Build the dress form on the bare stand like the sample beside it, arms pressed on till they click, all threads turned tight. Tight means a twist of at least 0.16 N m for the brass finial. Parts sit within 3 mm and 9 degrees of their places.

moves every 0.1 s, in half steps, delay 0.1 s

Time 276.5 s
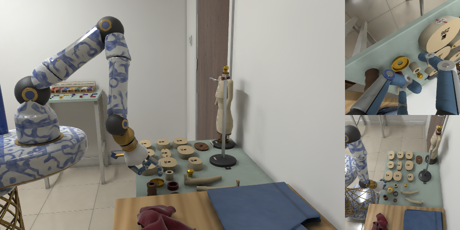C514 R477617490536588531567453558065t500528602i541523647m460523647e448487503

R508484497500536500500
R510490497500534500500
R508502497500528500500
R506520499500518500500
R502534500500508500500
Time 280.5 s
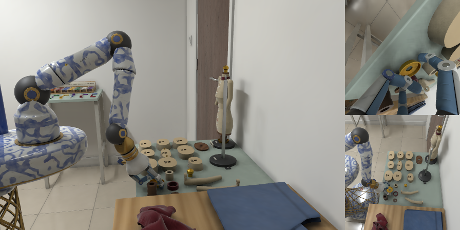C514 R479628489543588518582453534065t500528602i540523646m459524647e452499514

Ri501501501
Rm501500500
hold
Ri490494500m509496499
Ri488493501m513493501
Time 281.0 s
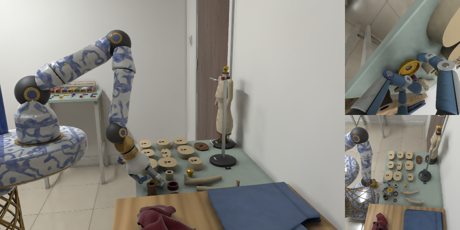C514 R479627489543588518582453534065t500528602i540523647m460523647e452498514

Ri488493501m512493501
Ri488493500m512493500
Ri485493499m515493499
Ri485494498
Rm515495498
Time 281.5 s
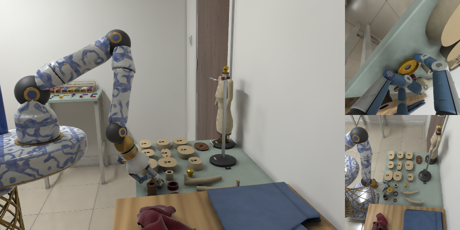C514 R479626489544588518581453534055t500528602i534518649m466518649e452498514

hold
hold
hold
hold
R500494500e502494500
R500478500e502476500
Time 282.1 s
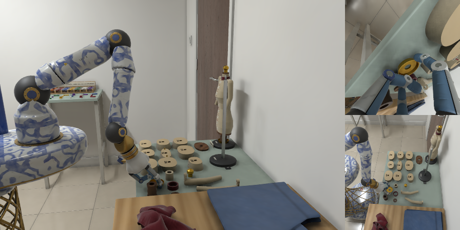C514 R479626489544588518581453534054t500528602i534517650m466517650e452498514

R500460500e500460500
R498450500e496450500
R498446500e494446499
R500452500e496452500
R500462500e502462500
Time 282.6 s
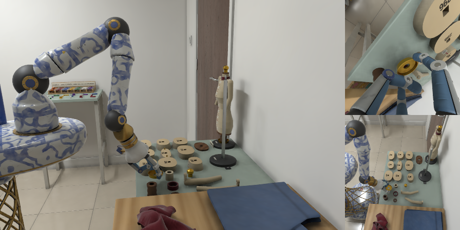C514 R479615489543588518582453534053t500528603i534515649m466516650e451487513

R500478500e508478501
hold
R500498500
hold
hold
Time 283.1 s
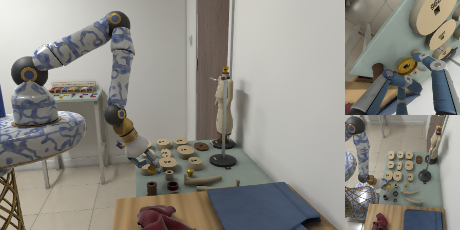C514 R479611489543589518582454534053t500528602i534515649m466516650e452482514

hold
R507486505
R517472512500502500500
R526458519500504500500
R535448525500506500500
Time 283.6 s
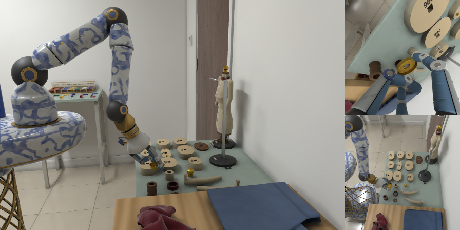C514 R481607491543589517582454533053t500528602i534514649m466516650e450479514

R543434530500506500500
R548424534500506500500
R552418539500506500500e443428475
R555414541500506500500e444434463
R558412539500506500500e449442453
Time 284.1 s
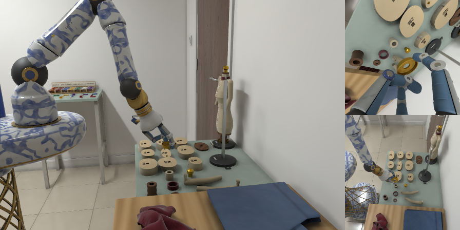C514 R494588499544589515584454529053t500528603i534514649m466516650e437462512

R557412541500508498500e455454458
R558412539502508498500e460470497
R558414539502508498500e465486542
R555416541500508500500
R553414541500508500500
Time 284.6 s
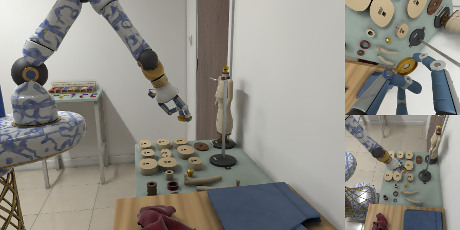C514 R509565510546588512585453523053t500528602i534514649m466516650e425451509

R554414539500508500500
R556412539500508500500
R558414539500508500500
R558414539500508498500
R558416539500508498500e512528534
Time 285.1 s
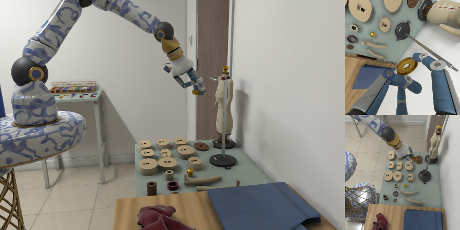C514 R524542520546588509587453517053t500528602i534514649m466516650e421454522

R559420542500508498500e522532531
R561436544
R563452542500504498500
R561478542
R561496544
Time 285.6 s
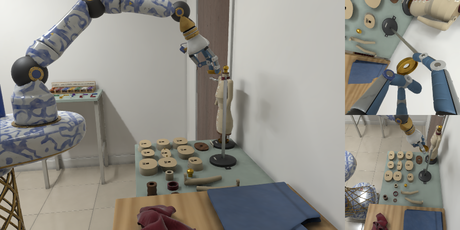C514 R540525532547588506587453512053t500528602i534514649m466516650e428463529

R554506537
R545508530
R524504517
R509500505
hold
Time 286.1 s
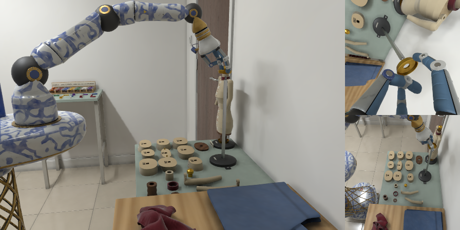C514 R551527539547588506587453512053t500528602i534514649m466516650e440475529

hold
hold
R500502500
R502506498
R504510499500500498500
R504510499
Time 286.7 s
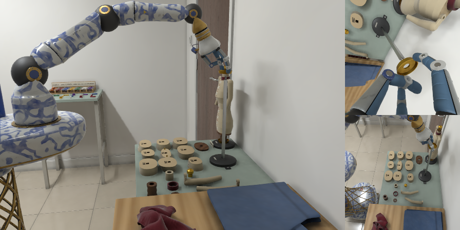C514 R551527539547588506587452512053t500528602i534514649m466516650e440475529

R502508500
R500508500
R500510500
R500510500
R500510500
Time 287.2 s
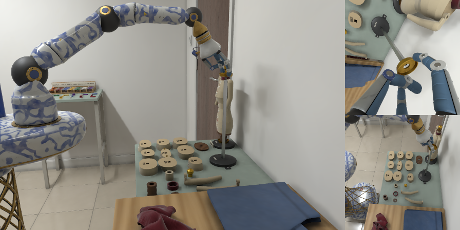C514 R552530539548588506587452512053t500528602i534514649m466516650e440476529

R500510500
R498510500
R498510500
R500508500
R500510498
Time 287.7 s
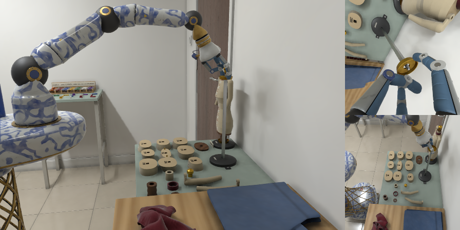C514 R552533539548587507587452512053t500528603i534514649m466516650e440476530

R500510498
R500510500
hold
hold
hold
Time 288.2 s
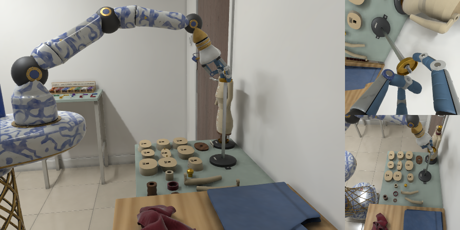C514 R552536539548587506587452512053t500528602i534514649m466516650e440477530

hold
R498518500502500496500
R498540500503500492500
R498558500503500488500e486500518
R498568498504500486500
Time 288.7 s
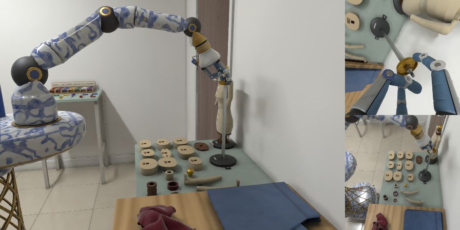C514 R552540539550586508585449512053t500528602i534514649m466516650e439476531

R498574498503502488500
R498578498503502492500
R498580498
R498580500
R498580500
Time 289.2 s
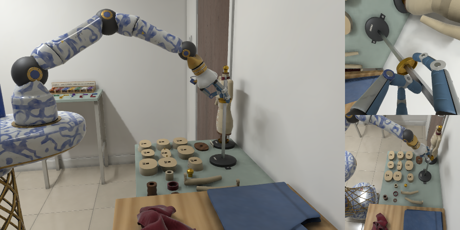C514 R552557539557582509581442510053t500528602i534514649m466515650e440479533

R500578500
R500578500
R500578500e522540499
R500578500
R500578500
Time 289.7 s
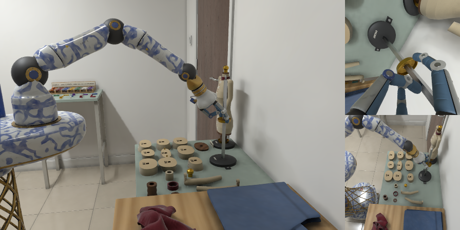C514 R552579539557582509581442510053t500528603i534514649m466515650e446488532

R498578498
R498578500
R500578500
R500578500
R500574500
